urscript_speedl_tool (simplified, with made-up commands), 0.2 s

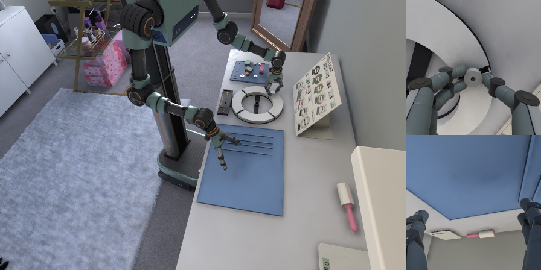R 53 984 684, 49 83 -25, 46 0 89, 126, tips 0 -75 146, 12 74 147, -12 74 147. L 350 1076 1206, 0 100 0, 98 0 20, 20, tips 0 20 146, 12 -18 146, -12 -16 146. Base. Camera 1121, -6 77 64, 100 8 0

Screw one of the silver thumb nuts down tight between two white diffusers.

right: speedl(in_tool([0.000, 0.000, 0.000, 0.00, 0.00, 0.00]), a=5)
right: rq_move(0)
right: set_thumb([0.000, 0.000, 0.000])
right: set_index([0.000, 0.000, 0.000])
right: set_middle([0.000, 0.000, 0.000])
left: speedl(in_tool([0.002, 0.000, 0.000, 0.00, 0.00, -2.03]), a=5)
left: rq_move(209)
left: set_thumb([0.000, 0.000, 0.000])
left: set_index([0.000, 0.000, 0.000])
left: set_middle([0.000, 0.000, 0.000])
set_base([0.000, 0.000, 0.00])
